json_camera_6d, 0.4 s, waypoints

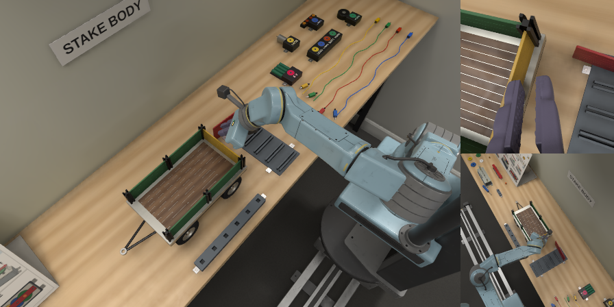R -15 -71 884, -66 21 73, 28 -83 49, 12. Base. Camera 1740, -2 -51 -86
{"arm": {"position": [-0.015, -0.071, 0.884], "rotation": [-0.702, -0.525, -0.482, 0.280, -0.825, 0.491], "gripper": 0.012}, "base": [0.000, 0.000, 0.000]}

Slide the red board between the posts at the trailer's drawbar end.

{"arm": {"position": [-0.009, -0.107, 0.903], "rotation": [-0.720, -0.266, -0.641, -0.151, -0.842, 0.519], "gripper": 0.012}, "base": [0.000, 0.000, 0.000]}
